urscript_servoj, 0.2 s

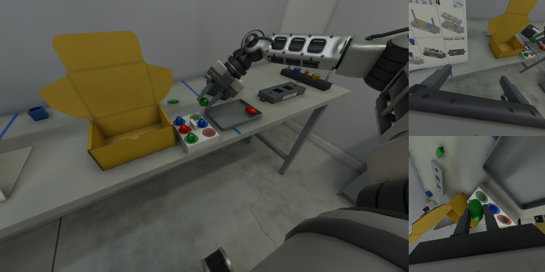R joints 111 64 -112 90 -46 61 51, 505 -249 91, 21 64 -74, -53 -56 -64, 28. L joints -26 62 85 138 -68 91 7, 284 335 218, 72 -38 -58, -45 -89 2, 110. Torso joints 255. Base. Head -28 42. Camera 114 -39 335, 66 -35 -67, -47 -88 0
servoj([1.9456, 1.1128, -1.9553, 1.5696, -0.8050, 1.0637, 0.8974]) # right
rq_move(189) # right
servoj([-0.4508, 1.0788, 1.4886, 2.4104, -1.1917, 1.5849, 0.1168]) # left
rq_move(0) # left
set_torso([0.255])
set_base([0.000, 0.000, 0.0000])
set_head([-0.4893, 0.7315])

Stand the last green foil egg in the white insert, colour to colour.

servoj([1.8989, 1.0151, -1.9407, 1.4429, -0.6992, 1.1653, 0.9192]) # right
rq_move(195) # right
set_base([0.000, 0.000, 0.0001])
